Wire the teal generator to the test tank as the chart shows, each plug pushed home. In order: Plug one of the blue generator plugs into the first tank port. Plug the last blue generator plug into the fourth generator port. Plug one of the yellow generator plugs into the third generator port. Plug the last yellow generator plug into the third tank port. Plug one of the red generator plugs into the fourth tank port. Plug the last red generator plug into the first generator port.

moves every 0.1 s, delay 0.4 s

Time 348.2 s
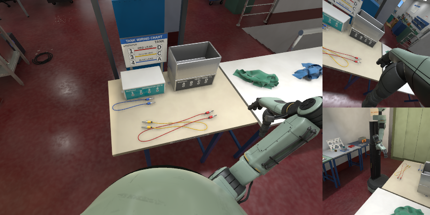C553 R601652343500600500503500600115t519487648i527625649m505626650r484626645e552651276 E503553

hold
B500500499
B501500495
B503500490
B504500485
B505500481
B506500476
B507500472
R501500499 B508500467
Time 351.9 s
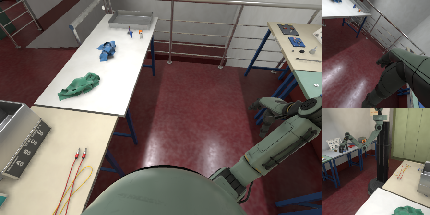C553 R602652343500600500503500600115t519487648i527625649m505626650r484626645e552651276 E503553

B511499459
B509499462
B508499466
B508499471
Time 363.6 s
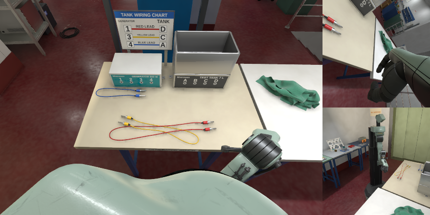C555 R592658303539590479547500589016t522530629i523580631m508553590r487549580e520670250 E539555

R466505524498496495500t501500500i500500499m500500499r500499500
R465504526498496495500t500502500i500502500m500500501r500500501
R465505527498497496500m500500502r500500501
R463505528498497496500i500501501m500500501
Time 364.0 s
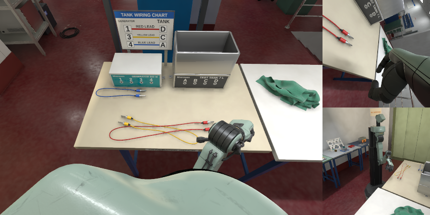C555 R577660314548585477542500591015t522532629i523578630m508553590r487549580e512671247 E539555

R461505529498496496500
R458506532498495496500
R454507534498495496500
R451507536498495496500
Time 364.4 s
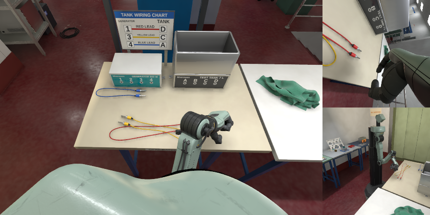C555 R563661324555580477539500592013t522534628i523579630m508553590r487548580e509671247 E539555

R451507537499495496500
R451506537499496497500
R451506536499496498500
R451506536500495499500
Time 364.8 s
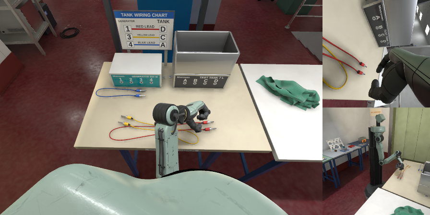C555 R541664339564574479532500595013t522534628i523579631m508553590r487548580e506671253 E539555

R451507536500495499500
R452507537500495499500
R452506537500495499500
R451506537500495499500
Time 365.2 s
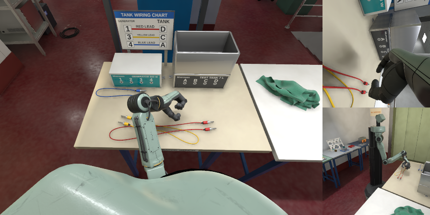C555 R519666356569570481526500597013t522534628i523579631m508553590r487548580e499668265 E539555

R451507537500495499500
R452507536500495500500
R453506535500495500500
R457506533500495500500
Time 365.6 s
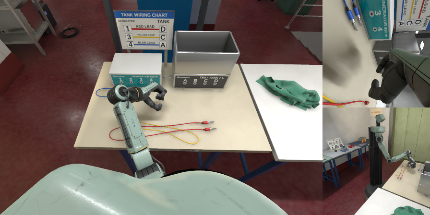C555 R497669372573567486519500598013t522534628i523579631m508553590r487548580e489662277 E539555

R464508529501495500500
R471509523501496500500
R478511518
R485513513500498501500
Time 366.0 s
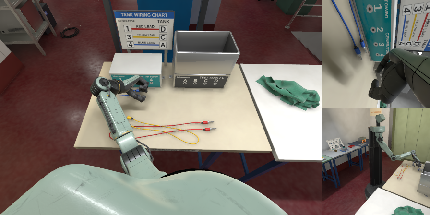C555 R475672387576565490513501599013t522534628i523579631m508553590r487548580e476652290 E539555

R492516508
R498514503
R501507501
hold
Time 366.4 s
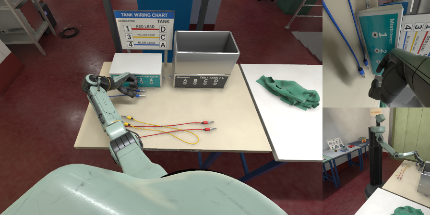C555 R462676397577564493509500600013t522534628i523579631m508553590r487548580e467642298 E539555

hold
R502503500504498500500
R503506500509497499500
R504508499510497499500
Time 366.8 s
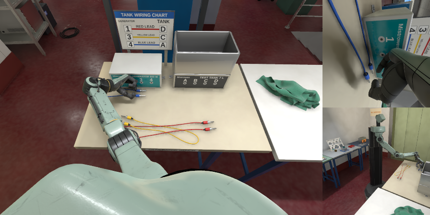C555 R461681398577564494508500600013t522534628i523579631m508553590r487548580e466640300 E539555

R505509500510496500500
R504511500508497500500
R502511499505498500500
R501511499
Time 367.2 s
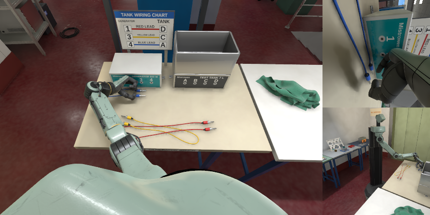C555 R461682398577564502504491600013t522534628i523579631m508553590r487548580e467644297 E539555

R501510498500500499500
R500506496497500500500
R499503494495500500500
R500504493492500500500
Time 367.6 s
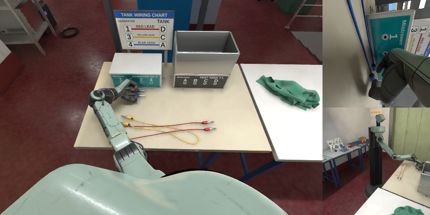C555 R463687399576564512500481598013t522534628i523579631m508553590r487548580e471649291 E539555

R500505494489500500500
R501506495489500500500
R501508497491500500500t500501501i500498500
R501509498493500500500t500505500i501495500
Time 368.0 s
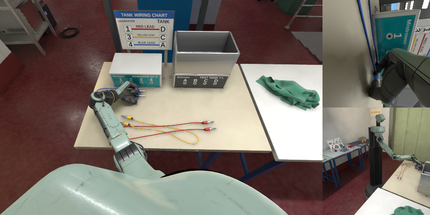C555 R462689397577564509500486599013t522534628i523579631m508553590r487548580e471650291 E539555

Ri500501500
R501509500i500503501
Ri499505501
hold
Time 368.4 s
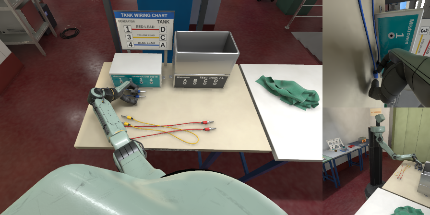C555 R462688396576565502500496600012t522534629i523578630m508553590r487548580e470649293 E539555

Rt501501501
Rt501502501
Rt501503501
hold
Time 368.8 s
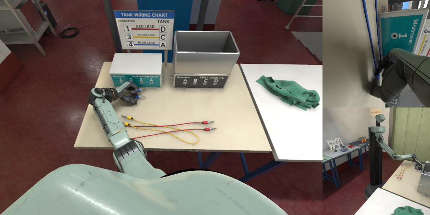C555 R462690395576565501500499600007t521539628i523578630m508553590r487548580e470648293 E539555

hold
hold
Rt501501500
Rt501502500
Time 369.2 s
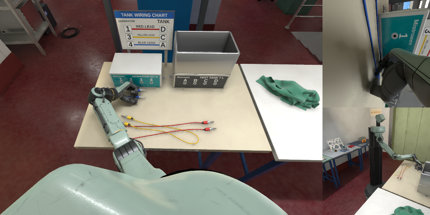C555 R462690395576565500500499600005t521541629i523578630m508553590r487548580e470648293 E539555

hold
Rt501502500
Rt501502500
hold
hold
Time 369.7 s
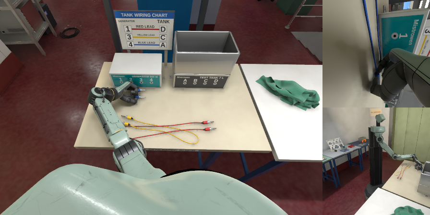C555 R462690395576565500500499600004t521542629i523578630m508553590r487548580e470648293 E539555

Rt501502500
hold
hold
Rt501502500
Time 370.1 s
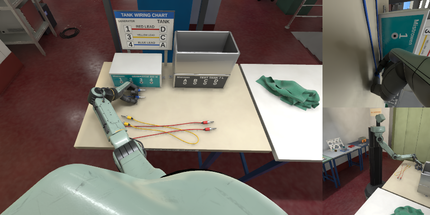C555 R462690395576565500500499600002t521544628i523578630m508553590r487548580e470648293 E539555

Rt501498500i500500501
Rt502505497i501493498m500500498r500500498
Rt503512492i503486494m500499496r500500496
Rt503518489i503482491
Rt503517490m500500496r500500496
Ri503483492m500500496r500500497
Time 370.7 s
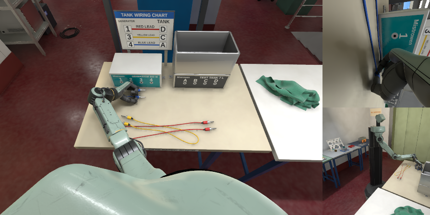C555 R462690395576565500500499600001t521545628i523578630m508553590r487548580e470648293 E539555

Rm500500496r500500497
Rt503517490m500500496r500501497
R501501499t503516491i503484493m500500496r500501497
R501493499t502513493i502486494m500500496r500501497
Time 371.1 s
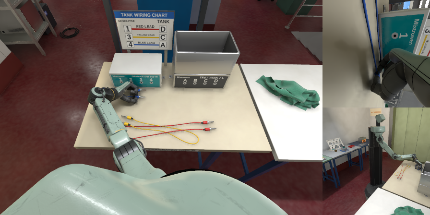C555 R463690395576565500500499600000t522546627i524576629m508552586r487548576e470648293 E539555

R502483499t502512494i502488495m500500497r500501497
R506474499500497500500t501508496i501492497m500501497r500501497
R511472498500493500500t501503498i501496499m500501497r500501497
R519479497499488500500i501497499m500501498r500501498
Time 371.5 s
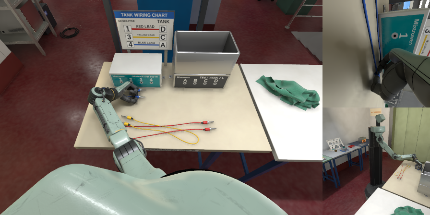C555 R463690395576565500500499600000t522546628i524576629m508552581r487549572e470648293 E539555

R525487497499484499500t501504497i501496498m500501499r500501499
R531492496499481499500t501506497i501495498
R536495495499478499500
R539498494499476499500t501507496i501494497
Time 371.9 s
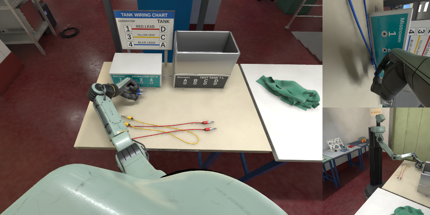C555 R465680394576565504495500600000t522545628i524576630m508553576r486551568e473651290 E539555

R537499494499477500500t501508496
R535499495500479500500i501493497
R533499496500480499500
R532499496499480499500
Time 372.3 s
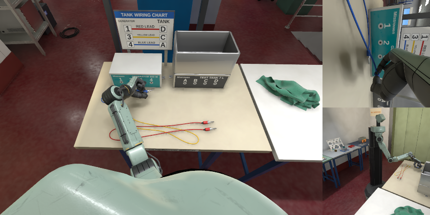C555 R478676394572564525466502594000t522545628i524575629m508554575r486551567e487661279 E539555

R531499496499481500500
R531499496499481500500
R531499496500481499500
R531499496500481499500
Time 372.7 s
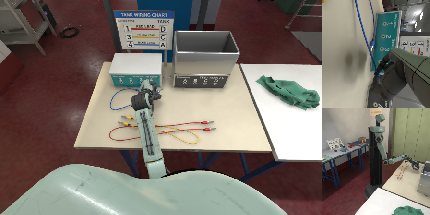C555 R493675393560564548436503577000t522545628i524575629m508554575r486551567e500667267 E539555

R531499496499481499500
R534499496498479499500
R537500496499476499500
R535501500499477500500
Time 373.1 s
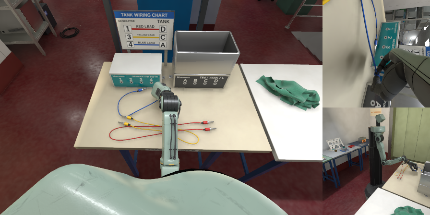C555 R507674392544564563416504554000t522545628i524575629m508554575r486551567e507669264 E539555

R530503506499481500500
R522507513499487499500
R513510518499492499500t501507497i501494498
R507510519499496500500t501508496i501493497
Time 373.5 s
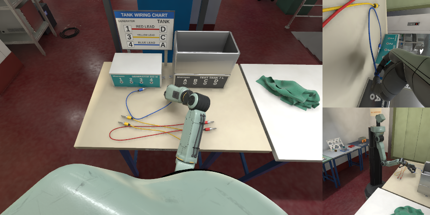C555 R521674390522563574403506523000t522545628i524575629m508554575r486551567e516667269 E539555

R503509517
R500506510
R499502503500500499500
R500500500t501506498i501494498
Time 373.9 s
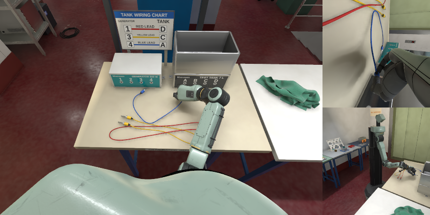C555 R530677395505564577400507501000t522545628i524575629m508554575r486551567e525662280 E539555

Rt500503499i500497499
hold
hold
Rm500500501r500500501
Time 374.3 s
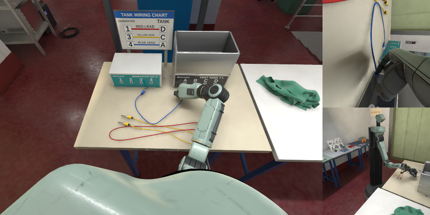C555 R530680400504564577400506500000t522545628i524575629m508554575r486551567e526659283 E539555

R500500501499500500500t501505498i501496499
R502500503499501500500i501495498
R503500504499501500500
R503500504498501500500
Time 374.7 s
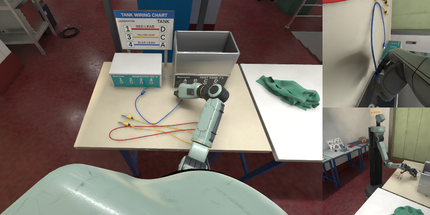C555 R531679400504564577400507500000t522545628i524575630m508554575r486551567e526659283 E539555

R504499504498502500500
R503499505
R501500505
R500500505
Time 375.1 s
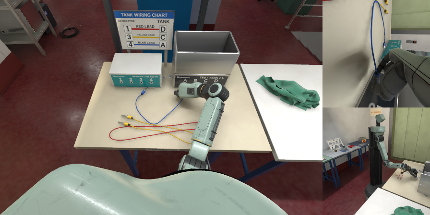C555 R531680401505565576400507501000t522545628i524575630m508554576r486551568e527659285 E539555

R500500505
R500500504
R500499504
R500499506t500507497i501494498
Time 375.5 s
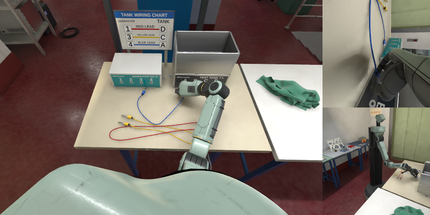C555 R532679404506566575400507502000t522545628i524575630m508554576r486551568e527657287 E539555

R500500506t500506497i501495498
R500500505
R500499503
R500499502i500494498
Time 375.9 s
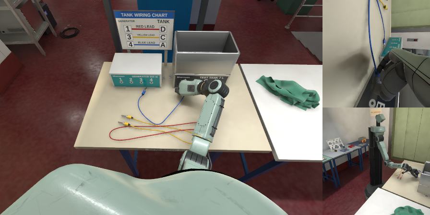C555 R532679406506566575400507502000t523545628i524575629m508554576r486551568e528657289 E539555

Rt501508496i501493497
Rt501509495i501491496
Rt501510495i502490496
Rt501512494i502489495
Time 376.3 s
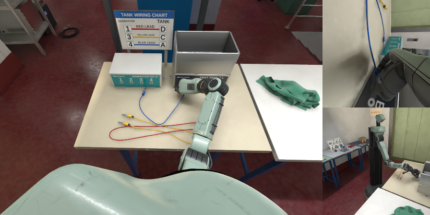C555 R532679407506566575400507502000t522545628i524576630m508554576r486551568e528655290 E539555

Rt501513493i502487494
hold
hold
hold
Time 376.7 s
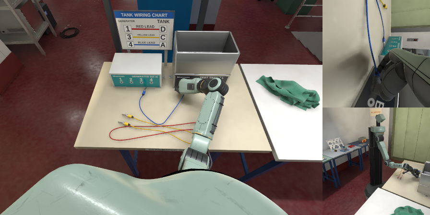C555 R532679408506566575400507502000t522545628i524575629m508554576r486551568e528655290 E539555

hold
hold
R501501502500499500500t502516491i503485493
R501501502500497500500t502519489i503482491
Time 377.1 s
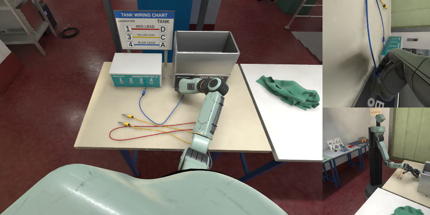C555 R532679408506566575400507502000t522545628i524575629m508554576r486551568e528655290 E539555

hold
R501500503
R500500504
R500500504
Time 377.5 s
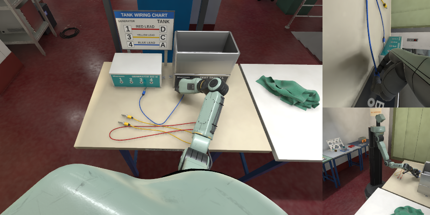C555 R532679408506566575400507502000t522545628i524575629m508554576r486551568e528655291 E539555

R500501504
R500501504
R500500504
R500500504
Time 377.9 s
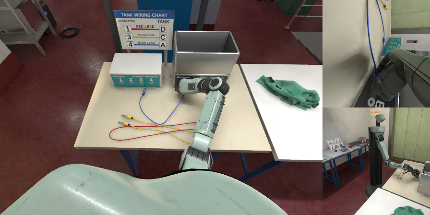C555 R532679408504566575400507499000t522546628i524576630m508554576r486551568e529655292 E539555

R500501505
R500501506
R500500507
R500501508
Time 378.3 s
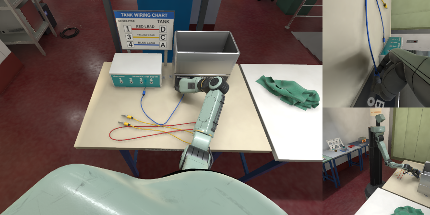C555 R532679409504566575400507499000t522546628i524576630m508554576r486551568e529654293 E539555

R500501508
R501501509
R501501510
R500501508
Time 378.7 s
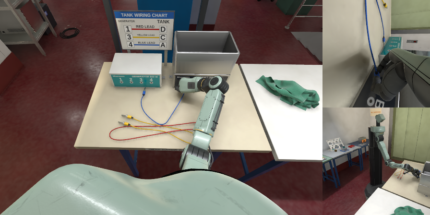C555 R532679410504566575400507499000t522546628i524576630m508554576r486551568e529653294 E539555

R500501507
R500501507
R500501507
R500501507
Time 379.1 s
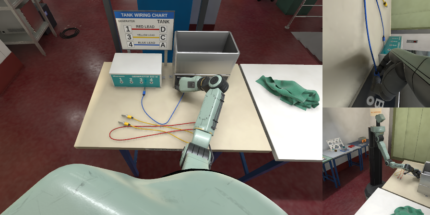C555 R532679412504566575400507499000t522546628i524576629m508554576r486551568e529653295 E539555

R500501508
R501501509
hold
Rt503519489
